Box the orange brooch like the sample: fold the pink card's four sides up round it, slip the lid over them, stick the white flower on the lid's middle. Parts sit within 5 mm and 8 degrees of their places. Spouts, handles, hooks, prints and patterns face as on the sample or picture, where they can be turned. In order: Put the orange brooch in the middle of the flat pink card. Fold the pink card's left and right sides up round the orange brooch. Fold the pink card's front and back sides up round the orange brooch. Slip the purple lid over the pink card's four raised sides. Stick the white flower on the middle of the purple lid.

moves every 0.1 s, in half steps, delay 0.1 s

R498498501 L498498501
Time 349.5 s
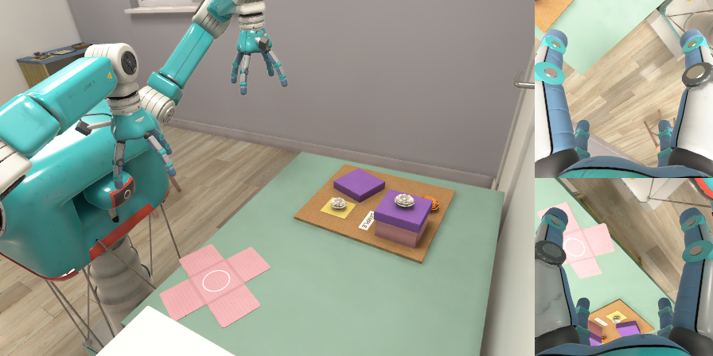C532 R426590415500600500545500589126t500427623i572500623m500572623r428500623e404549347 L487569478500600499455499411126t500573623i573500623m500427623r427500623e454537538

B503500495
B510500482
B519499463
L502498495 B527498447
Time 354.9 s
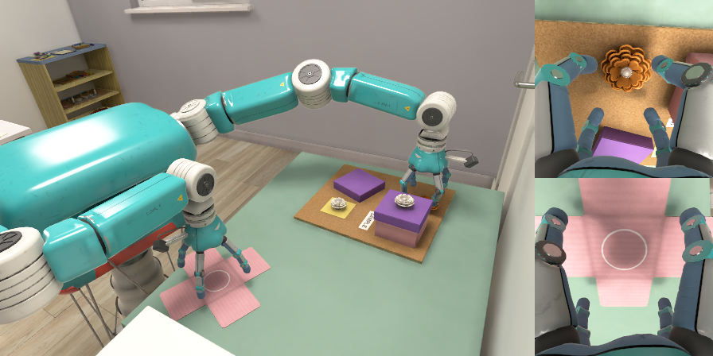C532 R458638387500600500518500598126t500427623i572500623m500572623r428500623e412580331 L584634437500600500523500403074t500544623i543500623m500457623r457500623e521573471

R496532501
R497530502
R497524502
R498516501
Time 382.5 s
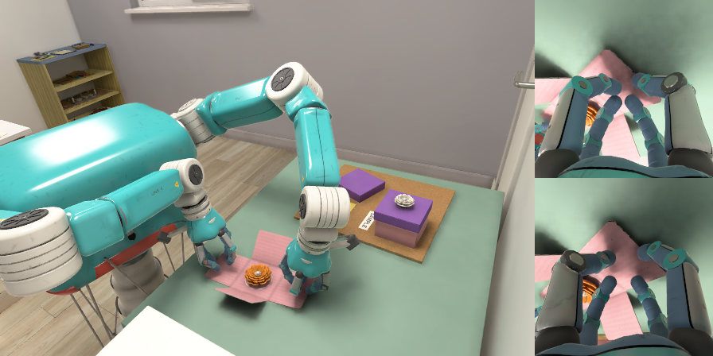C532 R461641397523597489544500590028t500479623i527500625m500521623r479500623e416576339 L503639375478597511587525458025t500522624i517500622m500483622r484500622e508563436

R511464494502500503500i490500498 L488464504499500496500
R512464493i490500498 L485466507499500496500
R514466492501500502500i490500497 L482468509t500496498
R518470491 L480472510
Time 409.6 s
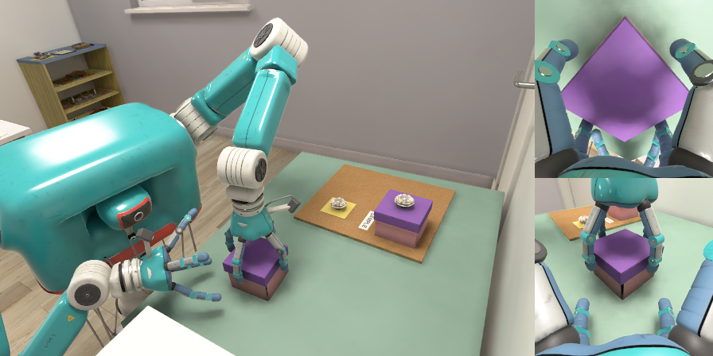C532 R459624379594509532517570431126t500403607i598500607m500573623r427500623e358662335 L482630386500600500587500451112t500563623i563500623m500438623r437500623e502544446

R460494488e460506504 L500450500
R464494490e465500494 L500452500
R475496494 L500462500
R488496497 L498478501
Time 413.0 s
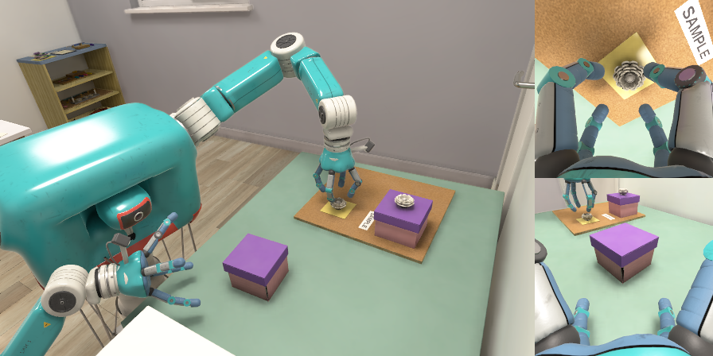C532 R450624376594509532517570431126t500403607i598500607m500573623r427500623e348663335 L532632442500600500589500455056t500535623i535500623m500465623r466500623e509562508

L508530491
L505536493
L500530497
L498516501
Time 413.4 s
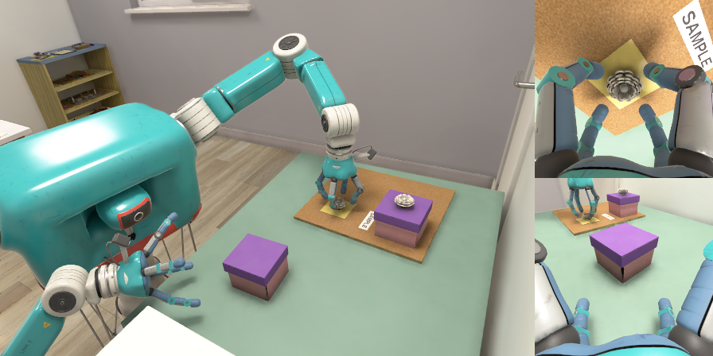C532 R450624376594509532517570431126t500403607i598500607m500573623r427500623e348663335 L533639440500600500589500455056t500535623i535500623m500465623r466500623e511563504

L498504501
hold
hold
Lt500496500i497500500m500504500r504500500
Lt500488500i489500500m500512500r512500500
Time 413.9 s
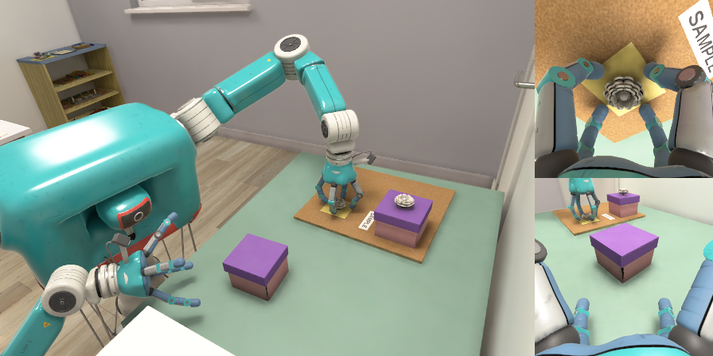C532 R450624376594509532517570431126t500403607i598500607m500573623r427500623e348663335 L533641440500600500589500455056t500535623i535500623m500465623r466500623e511563504

Lr511500500
Lt500499500i498500500m500502500r502500500
Lt500499499i497500499m500503499r503500499
hold
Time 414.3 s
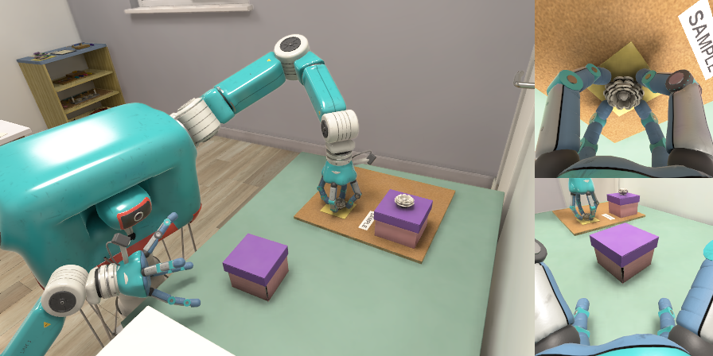C532 R450624376594509532517570431126t500403607i598500607m500573623r427500623e348663335 L533640440500600500589500455039t500526623i526500623m500473624r474500623e511563504

Lt500496500i496500500m500505499r505500499
L498488501t500497500i497500500
L498480501
L500468500t500497499
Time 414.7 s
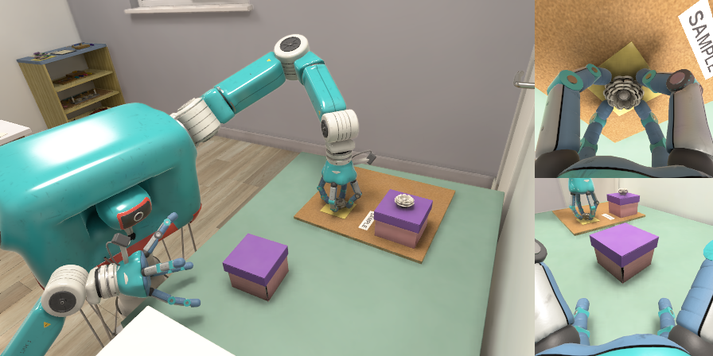C532 R450624376594509532517570431126t500403607i598500607m500573623r427500623e348663335 L533639440500600500589500455038t500526623i526500623m500474623r475500623e511563505

L500462500
L500464500i497500499
L498470501
L498480501
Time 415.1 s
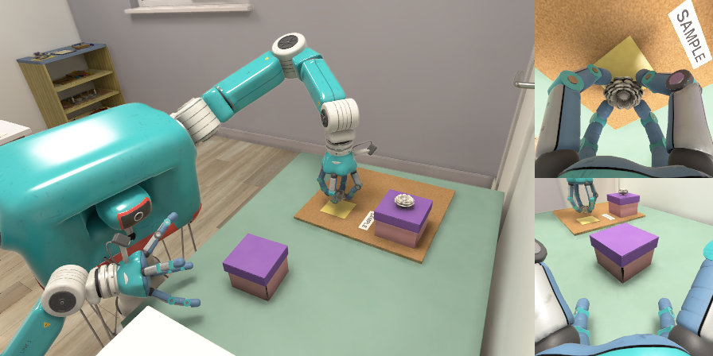C532 R450624376594509532517570431126t500403607i598500607m500573623r427500623e348663335 L533633440500600500589500455038t500525623i526500623m500474623r475500623e510562506

hold
hold
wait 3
L501500502
hold
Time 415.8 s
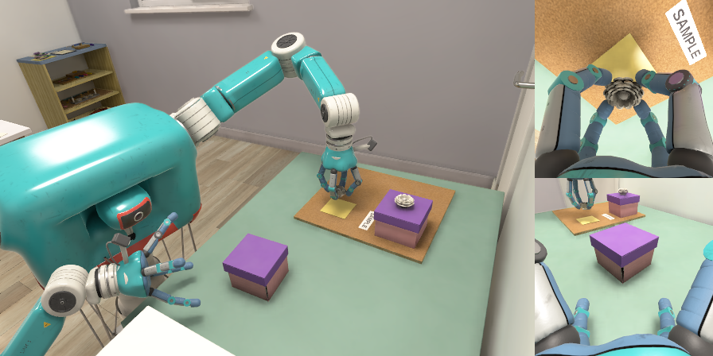C532 R450624376594509532517570431126t500403607i598500607m500573623r427500623e348663335 L533631440500600500589500455037t500525623i525500623m500475623r475500623e510562506

hold
hold
L483492485
L468488469
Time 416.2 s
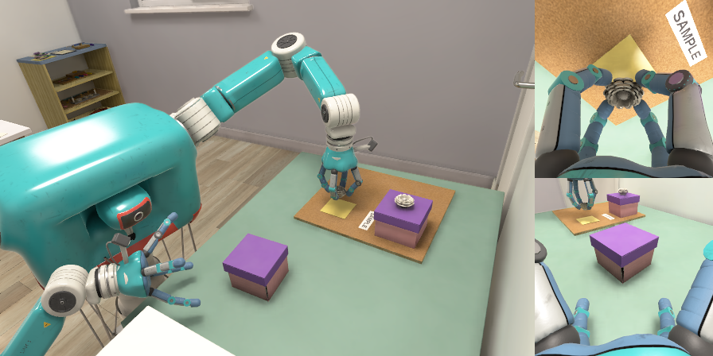C532 R450624376594509532517570431126t500403607i598500607m500573623r427500623e348663335 L533631440500600500589500455036t500525623i525500623m500475623r475500623e510562506

L452482449
L441480437498500501500
L433478431
L432476429e504466434
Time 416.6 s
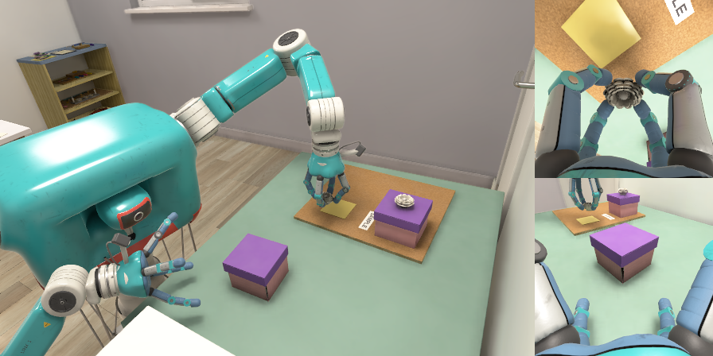C532 R450624376594509532517570431126t500403607i598500607m500573623r427500623e348663335 L522628428500600500589500455036t500525623i525500623m500475623r475500623e512559499

L432476429
L430478427
L430482427
L430484427
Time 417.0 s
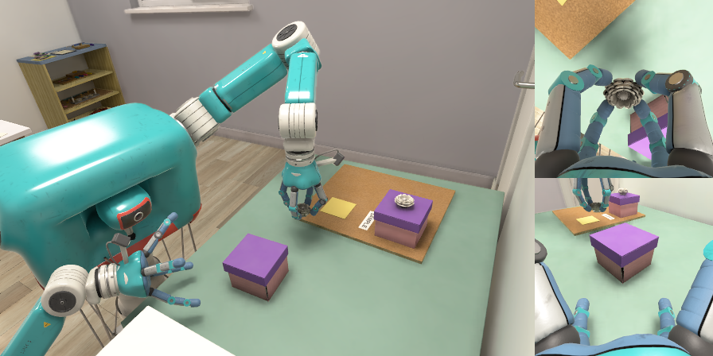C532 R450624376594509532517570431126t500403607i598500607m500573623r427500623e348663335 L507623412500600500589500455036t500525623i525500623m500475623r476500623e512552483

L429488429e483474414
L432492429e479476412
L433494431e476482414
L435496434
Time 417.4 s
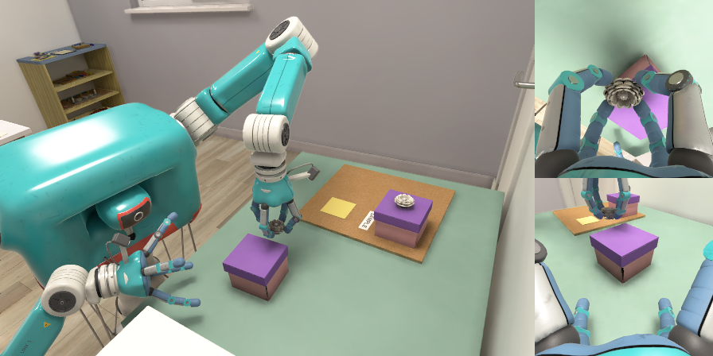C532 R450623376594509532517570431126t500403607i598500607m500573623r427500623e348663335 L490621394500600500589500455036t500524623i525500623m500475623r476500623e508546460

L449494448
L464494464
L483496485
L495498497
